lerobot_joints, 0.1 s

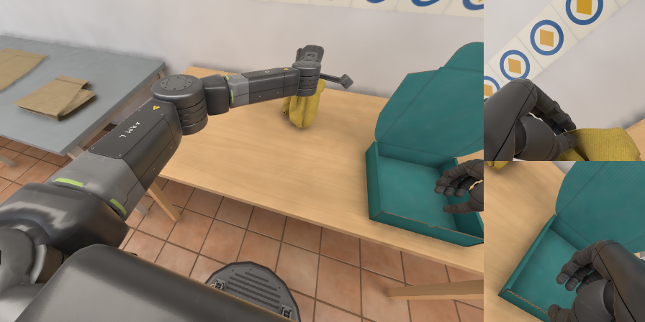R joints 114 86 -104 136 -113 71 -126, 377 -317 202, 0 0 -100, 100 0 0, 26, tips 15 26 124, 21 68 125, 4 67 126, -13 67 122, -28 70 109. L joints 86 7 -89 58 8 -51 84, 762 3 226, 65 0 -76, -76 0 -65, 0, tips 14 -39 125, 20 -54 126, 4 -51 126, -13 -47 122, -28 -49 109. Torso joints 284. Base. Head 18 51. Camera 87 22 565, 56 20 -80, 32 -95 -2
{"right_j1.pos": 114.2, "right_j2.pos": 86.1, "right_j3.pos": -103.6, "right_j4.pos": 136.3, "right_j5.pos": -112.6, "right_j6.pos": 71.4, "right_j7.pos": -126.1, "right_grip.pos": 27, "right_thumb_x.pos": 15.0, "right_thumb_y.pos": 26.0, "right_thumb_z.pos": 124.1, "right_index_x.pos": 20.9, "right_index_y.pos": 67.7, "right_index_z.pos": 125.1, "right_middle_x.pos": 3.9, "right_middle_y.pos": 67.0, "right_middle_z.pos": 125.6, "right_ring_x.pos": -12.8, "right_ring_y.pos": 67.4, "right_ring_z.pos": 121.7, "right_little_x.pos": -27.8, "right_little_y.pos": 69.9, "right_little_z.pos": 109.3, "left_j1.pos": 86.4, "left_j2.pos": 7.1, "left_j3.pos": -89.2, "left_j4.pos": 58.0, "left_j5.pos": 8.1, "left_j6.pos": -51.0, "left_j7.pos": 84.1, "left_grip.pos": 0, "left_thumb_x.pos": 14.0, "left_thumb_y.pos": -39.3, "left_thumb_z.pos": 124.8, "left_index_x.pos": 20.2, "left_index_y.pos": -53.5, "left_index_z.pos": 126.4, "left_middle_x.pos": 4.3, "left_middle_y.pos": -51.5, "left_middle_z.pos": 125.8, "left_ring_x.pos": -12.8, "left_ring_y.pos": -47.3, "left_ring_z.pos": 121.8, "left_little_x.pos": -27.9, "left_little_y.pos": -49.3, "left_little_z.pos": 109.4, "t1.pos": 283.7, "forward.pos": 0.0, "left.pos": 0.0, "turn_left.pos": 0.0, "pan.pos": 18.5, "tilt.pos": 50.9}

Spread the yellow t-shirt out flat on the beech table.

{"right_j1.pos": 114.3, "right_j2.pos": 86.1, "right_j3.pos": -103.4, "right_j4.pos": 136.3, "right_j5.pos": -112.4, "right_j6.pos": 71.6, "right_j7.pos": -126.1, "right_grip.pos": 28, "right_thumb_x.pos": 15.0, "right_thumb_y.pos": 25.9, "right_thumb_z.pos": 124.1, "right_index_x.pos": 21.0, "right_index_y.pos": 68.0, "right_index_z.pos": 125.5, "right_middle_x.pos": 3.9, "right_middle_y.pos": 67.5, "right_middle_z.pos": 125.7, "right_ring_x.pos": -12.8, "right_ring_y.pos": 67.5, "right_ring_z.pos": 121.7, "right_little_x.pos": -27.8, "right_little_y.pos": 69.2, "right_little_z.pos": 109.4, "left_j1.pos": 86.6, "left_j2.pos": 8.4, "left_j3.pos": -90.4, "left_j4.pos": 61.6, "left_j5.pos": 8.0, "left_j6.pos": -53.2, "left_j7.pos": 85.6, "left_grip.pos": 0, "left_thumb_x.pos": 18.7, "left_thumb_y.pos": -72.7, "left_thumb_z.pos": 108.3, "left_index_x.pos": 19.4, "left_index_y.pos": -33.3, "left_index_z.pos": 117.4, "left_middle_x.pos": 4.9, "left_middle_y.pos": -41.2, "left_middle_z.pos": 120.1, "left_ring_x.pos": -12.8, "left_ring_y.pos": -47.2, "left_ring_z.pos": 121.7, "left_little_x.pos": -27.9, "left_little_y.pos": -49.3, "left_little_z.pos": 109.4, "t1.pos": 282.9, "forward.pos": 0.1, "left.pos": 0.0, "turn_left.pos": 0.0, "pan.pos": 18.5, "tilt.pos": 50.9}
